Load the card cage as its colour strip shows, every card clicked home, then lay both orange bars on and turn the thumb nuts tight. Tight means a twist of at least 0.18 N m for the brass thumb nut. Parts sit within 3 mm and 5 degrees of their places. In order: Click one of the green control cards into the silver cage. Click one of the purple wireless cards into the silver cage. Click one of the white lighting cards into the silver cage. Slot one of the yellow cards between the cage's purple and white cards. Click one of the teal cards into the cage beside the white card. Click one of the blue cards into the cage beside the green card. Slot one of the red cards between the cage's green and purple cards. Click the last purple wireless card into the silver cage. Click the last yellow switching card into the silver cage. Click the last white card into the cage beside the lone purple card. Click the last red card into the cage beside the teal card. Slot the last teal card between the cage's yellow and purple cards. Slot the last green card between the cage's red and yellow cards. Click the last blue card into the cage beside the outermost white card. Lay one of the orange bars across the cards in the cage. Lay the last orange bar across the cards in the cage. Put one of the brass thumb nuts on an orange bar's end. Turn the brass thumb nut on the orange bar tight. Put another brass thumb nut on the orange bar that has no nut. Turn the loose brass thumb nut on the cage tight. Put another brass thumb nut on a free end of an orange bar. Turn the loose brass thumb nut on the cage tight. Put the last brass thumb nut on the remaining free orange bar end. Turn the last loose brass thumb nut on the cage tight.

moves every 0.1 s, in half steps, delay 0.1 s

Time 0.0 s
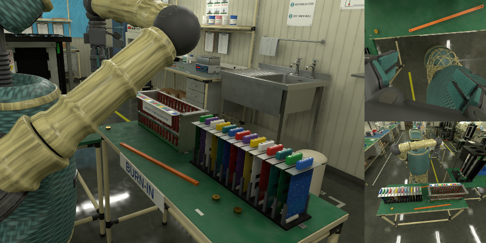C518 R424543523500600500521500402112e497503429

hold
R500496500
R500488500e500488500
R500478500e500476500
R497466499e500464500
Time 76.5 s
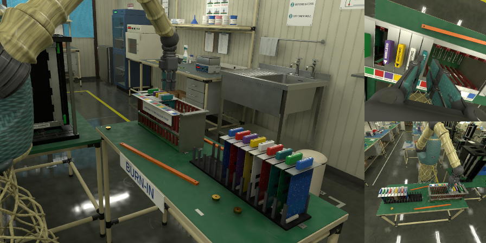C518 R486574598500600499554499416018e441444512

R565486393
R570496382
R570500378
R571500380e545482418
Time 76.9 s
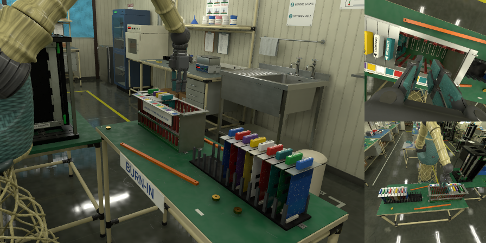C518 R501570573500600499554500416022e448437497

R569502380e545488418
R571502380
R571500380
R571500380
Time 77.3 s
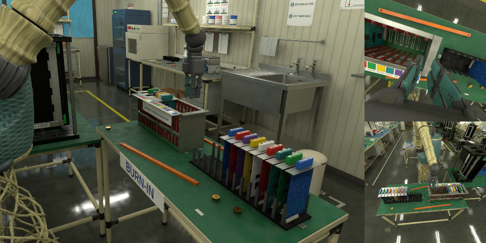C518 R516570547499600499555500416022e457433479

R569500380
R571502380
R571500380e532504418
R569500380e532508417
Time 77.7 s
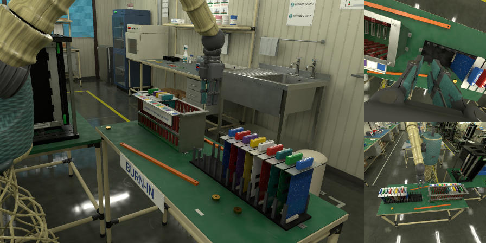C518 R531570521499600499555500416022e464432461

R568502383e529512422
R567504386e525514428
R559512399e524518441
R546520420497500499500e524520456
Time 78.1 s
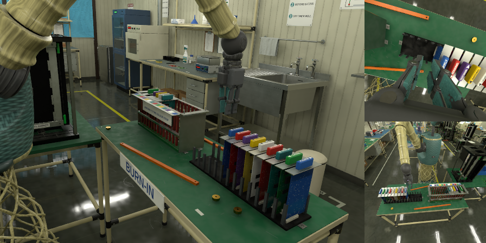C518 R544571499499600500555500416022e471435443

R528524452
R513522480
R504514494
R500506500
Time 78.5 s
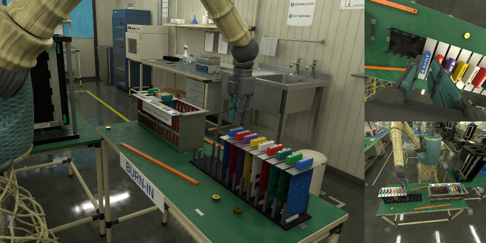C518 R551576487499600499555500416022e475439436

R498502501
hold
hold
hold
hold
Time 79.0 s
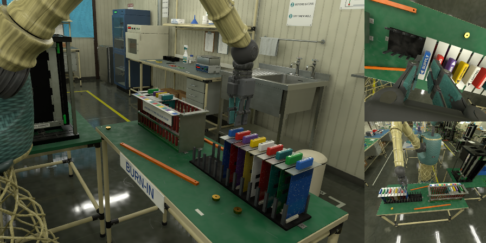C518 R551577486499600498555499416022e476439436

R498522501
R498546501
R501552502
R501542502
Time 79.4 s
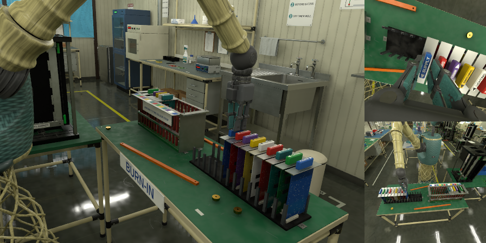C518 R551583486499600498555499416022e478441438

R498522501
R496506500500500500478
hold
hold
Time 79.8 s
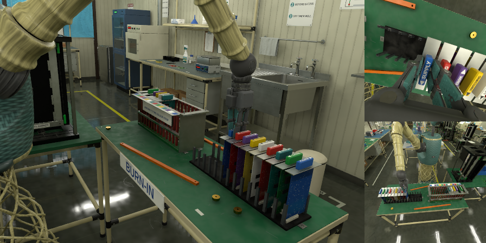C518 R550587487499600498555499416015e480444440

hold
R500498500
R500488500
R500474500
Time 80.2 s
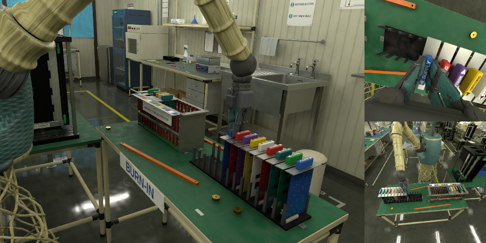C518 R551587486499600498555499416012e480444440

R498456501
R498442501
R498432501
R496424501e470470478
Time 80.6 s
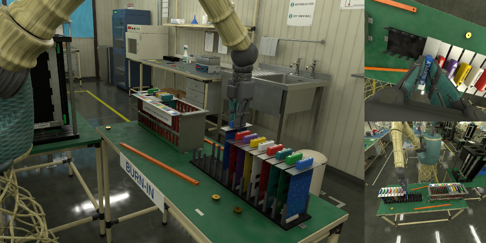C518 R551577486499600499555499416012e476440438

R496404506
R490386513
R477380535
R463388558
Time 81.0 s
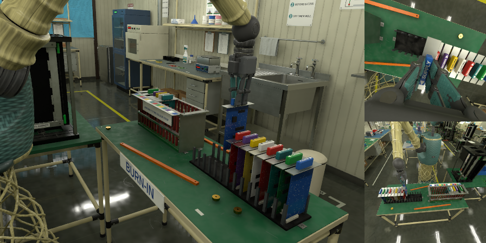C518 R550556488499600499555499416012e468432433

R452406579
R442426594e457468538
R437448602e463476547
R434460610e464480555
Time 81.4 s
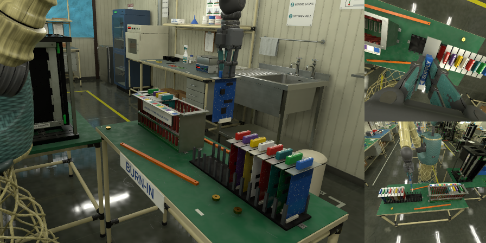C518 R539538506500600498554498416012e457423440

R433472613
R430480618
R430488616
R430494616
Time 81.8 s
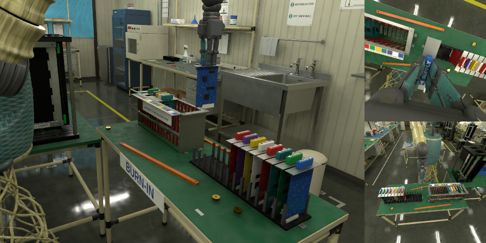C518 R525532530500600498554498416012e449420454

R430498616
R430500616
R430500616e476510570
R430500616
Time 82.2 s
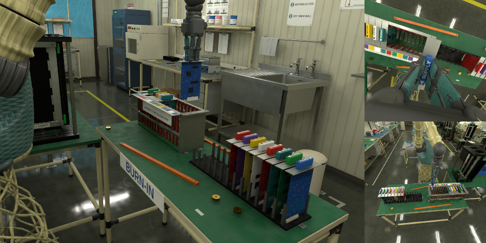C518 R509532555500600498554498416012e441420471

R431500613
R430500616
R430498616
R430500616
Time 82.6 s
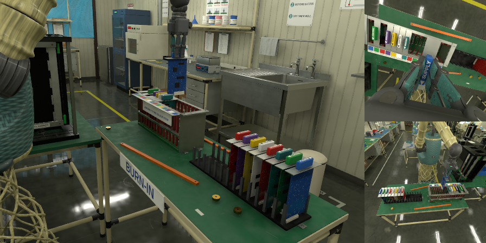C518 R495532580500600498554498416012e435423487

R431500613
R431500613
R430498616
R432500615
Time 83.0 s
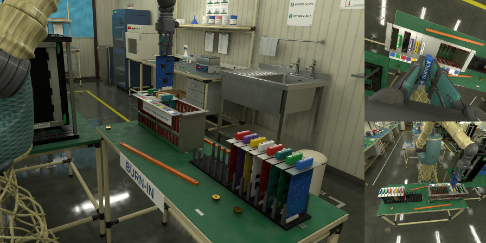C518 R480532605500600498554498416012e428430504

R431500613e487550565
R434500606e503554557
R445504590e508552548
R460510572e515548539
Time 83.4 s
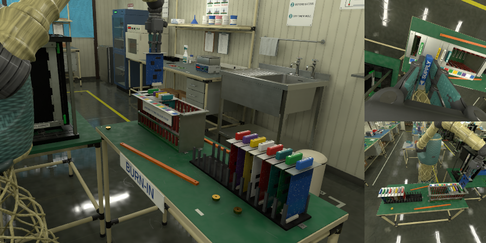C518 R467532626500600497554498416012e424441520

R473516545e514532525
R487518520e507518512
R496510506e501506504
R499504503
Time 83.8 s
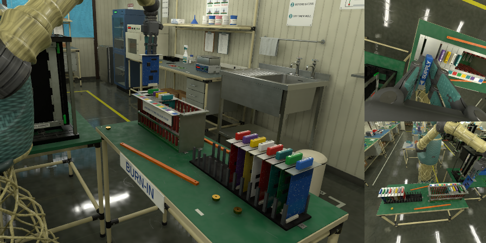C518 R460536638500600498554498416012e426449526

hold
hold
hold
hold
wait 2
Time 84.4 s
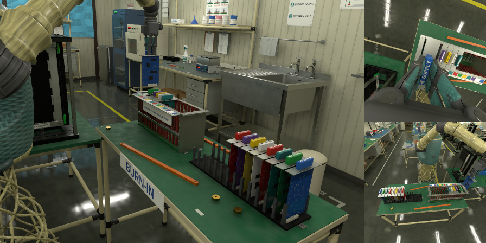C518 R460536638500600498554498416012e426449527

R501498497
hold
hold
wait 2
R498524501e514508499
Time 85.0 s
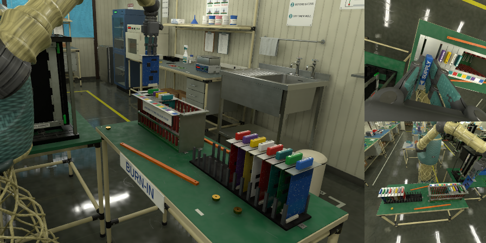C518 R460536638500600498554498416012e426449526

R500546500502500499500e527514498
R503552501e522516502
R501546502e511514506
R496534501e505510507
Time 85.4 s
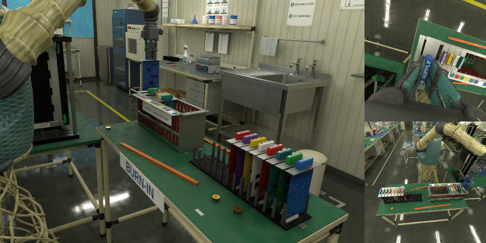C518 R461543638500600499554499416012e430452526

R497524499e502506506
R499514498e501504504
Re503502501
R500500500
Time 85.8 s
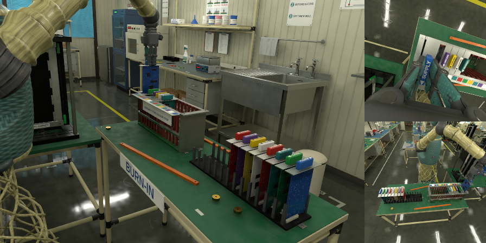C518 R460549638500600499554499416012e431453527

hold
R498504501
R500528500
R500558500
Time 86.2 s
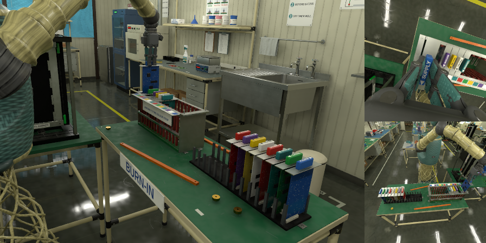C518 R460550638500600499554499416012e431454528

R501586502
R501598502
R500602500
R500594500e526544518
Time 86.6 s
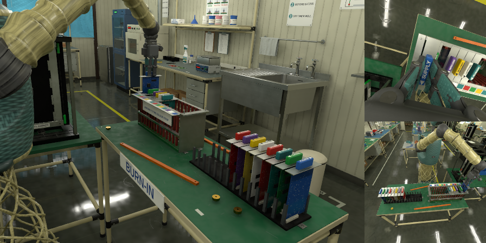C518 R460567638500600499554499416013e432460532

R502576499e538542509
R503558501e526532507
R503542501e512524508
R501536502e506518509
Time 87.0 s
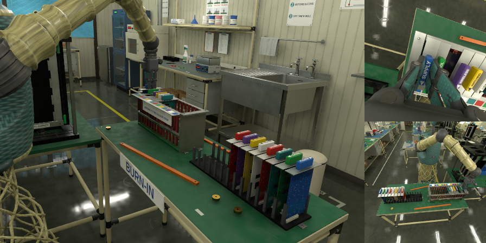C518 R460582638500600499555499416013e438468534

R501530502e502514506
R501528502e503514507
R501526502
hold
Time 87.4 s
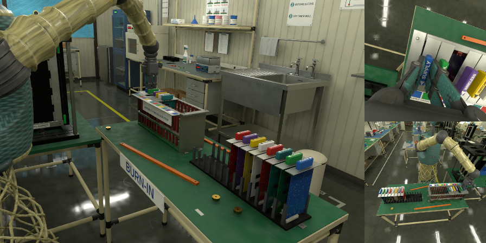C518 R460586638500600499554499416012e438470535

hold
R503512501
R503506501
R501504502
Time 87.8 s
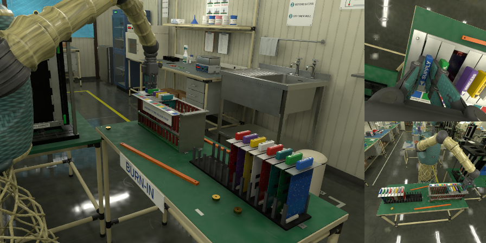C518 R460586638500600499554499416012e438470535

R501504502499500498510
R501504502500500500505
hold
R502504499
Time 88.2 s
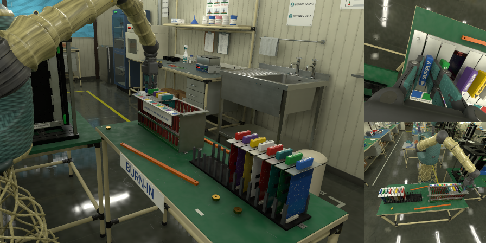C518 R460586638500600499554499416017e438470535

R502500499
R501482502
R500458500
R503432492
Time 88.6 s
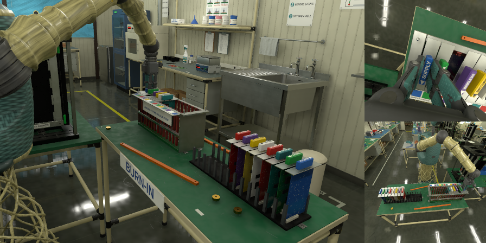C518 R460584638500600499554499416018e438469535

R510424481
R527440453
R547462423500500500504e533444436
R563484398e545446424
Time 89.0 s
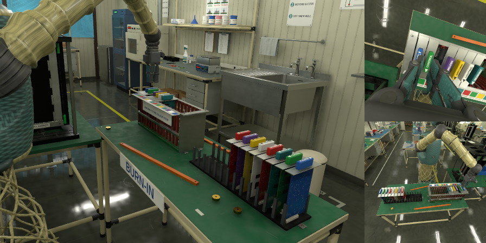C518 R464571631501600499554499416018e438460528

R571494386e548450421
R571500381e547454419
R568500385e546460420
R568500385e544466420
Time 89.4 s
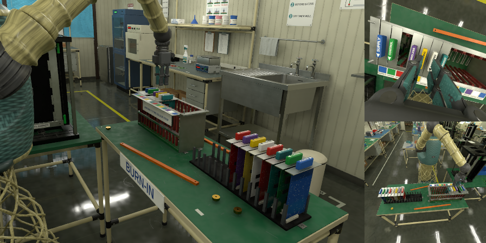C518 R479570606500600500555500416022e448448511

R570500384e541470419
R572502383e539474418
R570500384e537478419
R569500387e536482417
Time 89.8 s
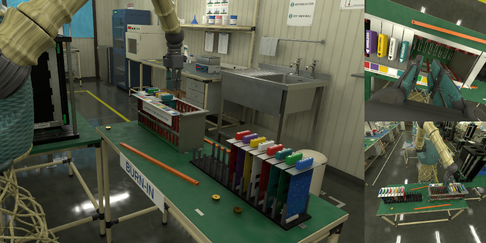C518 R492570584500600500555500416022e457441493

R570500384e535486415
R570500384e533490416
R570500384e533492414
R568500385e531496415
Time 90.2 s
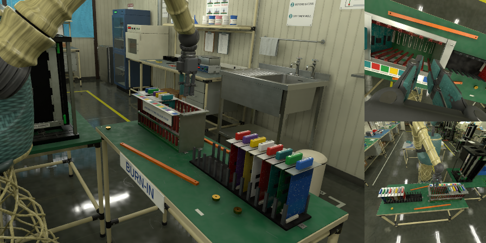C518 R508570559500600500555500416022e465438474

R570500384e526498414
R570500384e524502415
R570500384e524504415
R570500384e522508414
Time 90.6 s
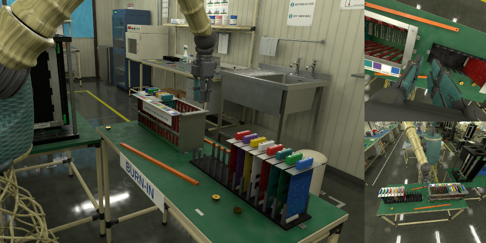C518 R524570531500600500555500416022e472438454

R570502382e520510415
R570500384e517514418
R569500387e515516419
R569500387e514520421
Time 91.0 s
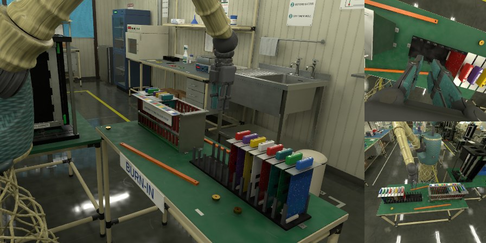C518 R538571509499600500555500416022e476440434

R566502390e513520428
R557510404e513522441
R544520427e514524458
R527524455e513520480
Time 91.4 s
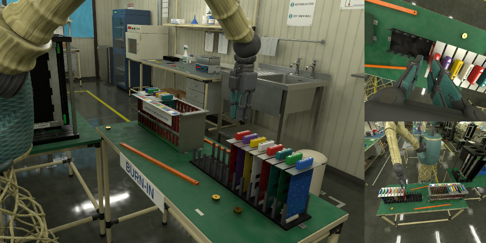C518 R551572486499600500555500416022e480445418

R512522480e511512496
R504514494e506506504
R500506500e504504505
R498502501
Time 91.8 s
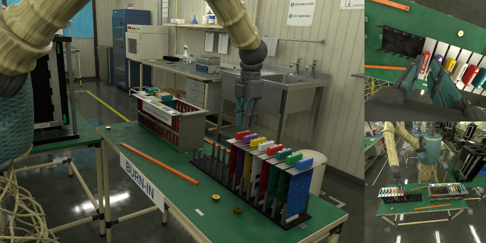C518 R556576479499600499555500416022e482448415

hold
hold
hold
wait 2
R499498503
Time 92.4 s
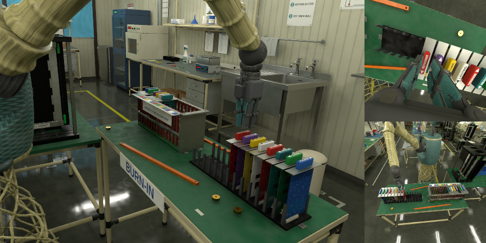C518 R556577479500600499555500416022e482448415

hold
hold
R498498501
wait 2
R498524501
R499548503
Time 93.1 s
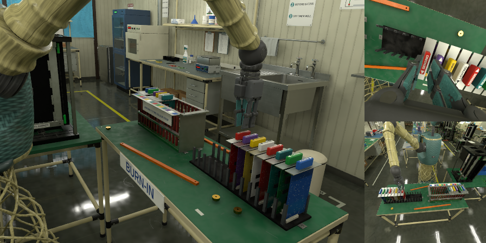C518 R556577479500600499555500416022e482448415

R499552503
R499542503498500501500
R498522501
R496506501500500500478
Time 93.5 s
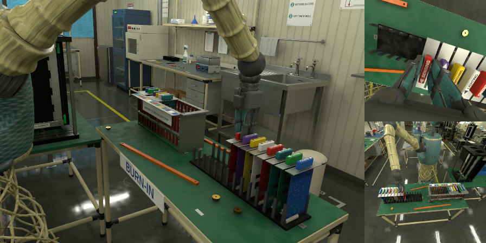C518 R556587480499600499555499416022e486452419

R498498501
hold
hold
R498496501
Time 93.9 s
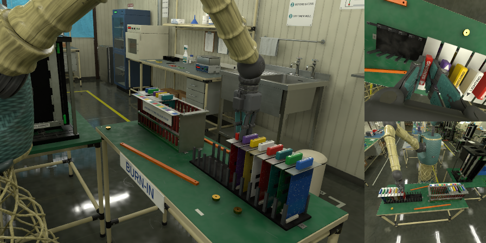C518 R555588480499600499555500416013e486452419

R498486501
R498474501e491492488
R498456501e485486484
R498442501e479478485
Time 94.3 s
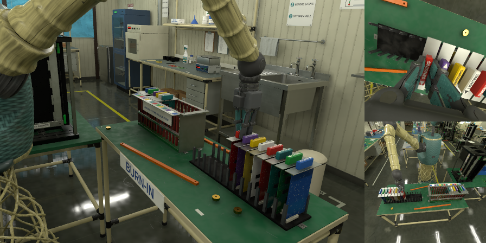C518 R555585480499600499555499416012e485451418

R498430501e474472484
R496424501e472470483
R493404505e466464485
R491384514e459456488
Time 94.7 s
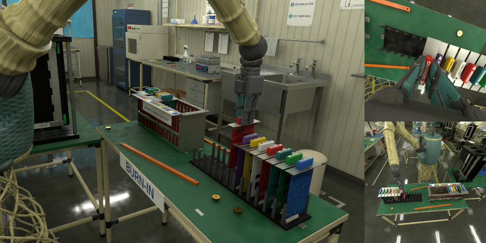C518 R555571480499600499555500416012e480446414

R476378537e456454502
R460386561e455454522
R448406585e459456542
R439424602e466460554
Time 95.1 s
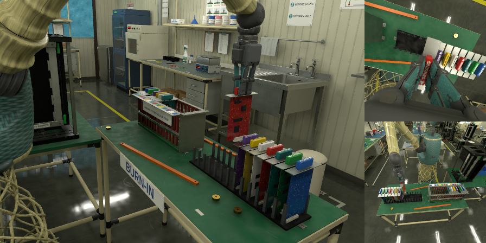C518 R552550485499600499555500416012e470436415

R433446613e471466563
R430462616e475472568
R429476619e477478573
R427484621e477482578
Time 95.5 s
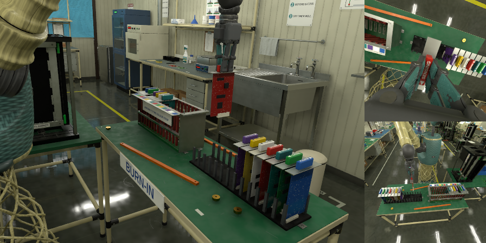C518 R537534510500600498555499416012e463428428

R427490619e478486580
R426494622e479490583
R429498620e479494583
R429500620e478500586
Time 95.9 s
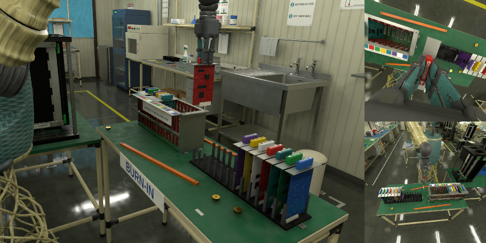C518 R522532536500600498554498416012e458425446

R427500621e474502588
R429500619e473506588
R429498620e473508588
R427500621e471512589
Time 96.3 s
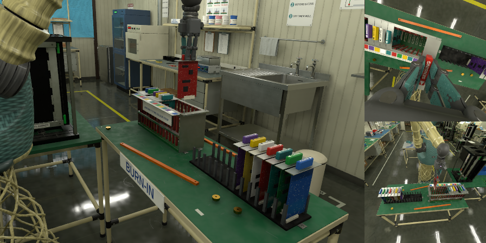C518 R506532561500600498555498416012e452425466

R429500619e470516587
R427500619e469522590
R429498619e466526589
R429498620e464530589
